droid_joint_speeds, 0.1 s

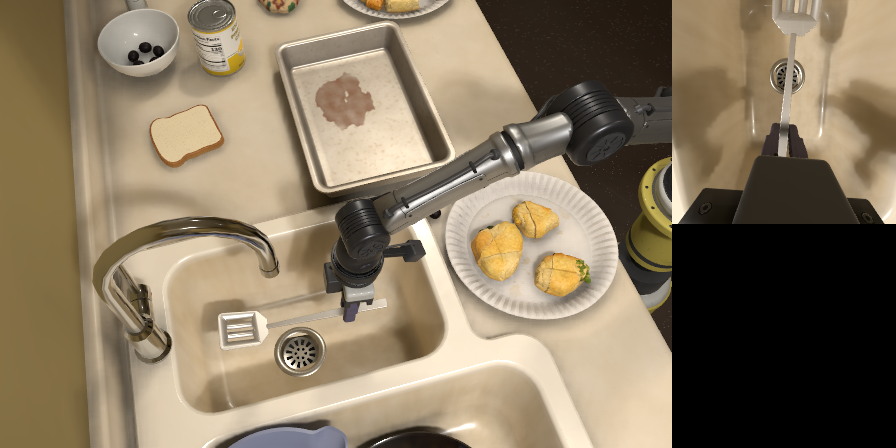R joints -4 50 11 50 -1 64 10, 618 43 891, 9 -1 -100, -9 -100 1, 12. Camera 701 419 1797, -10 -50 -86, -97 25 -4

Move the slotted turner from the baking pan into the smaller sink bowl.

[0.00, 0.36, 0.12, -0.13, 0.00, -0.35, 0.01, 1.00]
